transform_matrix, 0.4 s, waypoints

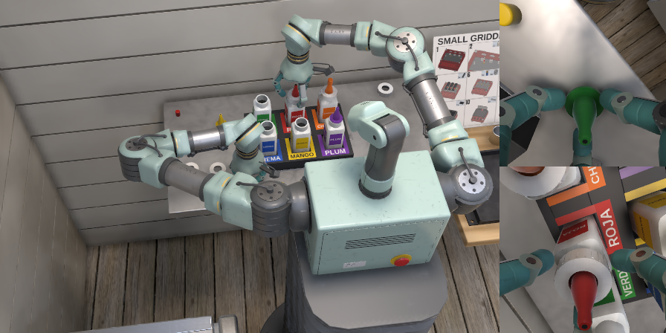R 534 82 154, 0 0 -100, -66 76 0, 56, tips 0 -36 146, 31 18 147, -31 18 147. L 328 244 27, 0 0 -100, -98 19 0, 35, tips 0 25 147, 22 -13 146, -22 -13 146. Base. Camera -661 318 1497, 58 -5 -81, -11 -99 -2
right matrix: -0.755 -0.655 -0.003 0.534 -0.655 0.755 0.000 0.082 0.002 0.002 -1.000 0.154; gripper: 0.056; thumb: 0.000 -0.036 0.146; index: 0.031 0.018 0.147; middle: -0.031 0.018 0.147
left matrix: -0.195 -0.981 0.003 0.328 -0.981 0.195 -0.003 0.244 0.002 -0.003 -1.000 0.027; gripper: 0.035; thumb: 0.000 0.025 0.147; index: 0.022 -0.013 0.146; middle: -0.022 -0.013 0.146
base: 0.000 0.000 0.000

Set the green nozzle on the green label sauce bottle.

right matrix: 0.179 -0.984 -0.004 0.533 -0.984 -0.179 -0.006 0.082 0.005 0.005 -1.000 0.154; middle: -0.032 0.018 0.147
left matrix: -0.195 -0.981 0.003 0.329 -0.981 0.195 -0.003 0.244 0.002 -0.003 -1.000 0.027
